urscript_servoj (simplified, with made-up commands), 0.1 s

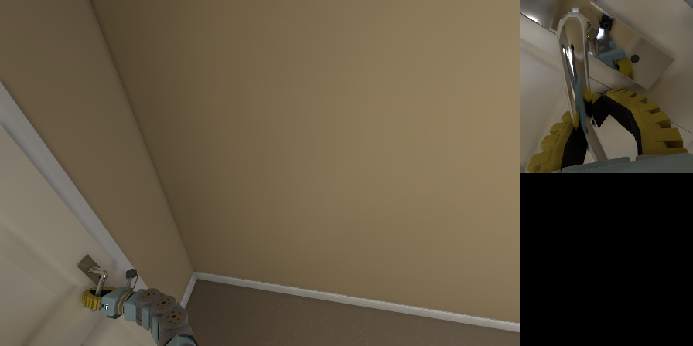R joints -39 15 16 4 134 -17 -77, 830 324 964, 61 79 -1, 57 -45 -69, 0. Torso joints 420. Base. Camera 297 -40 1703, 70 -37 -61, -47 -89 0
servoj([-0.6758, 0.2546, 0.2822, 0.0676, 2.3393, -0.3016, -1.3387])
rq_move(255)
set_torso([0.420])
set_base([0.000, 0.000, 0.0000])

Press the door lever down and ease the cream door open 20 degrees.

servoj([-0.7477, 0.2084, 0.3333, 0.1059, 2.4447, -0.2853, -1.2206])
rq_move(254)
set_torso([0.417])
set_base([0.000, 0.000, 0.0005])
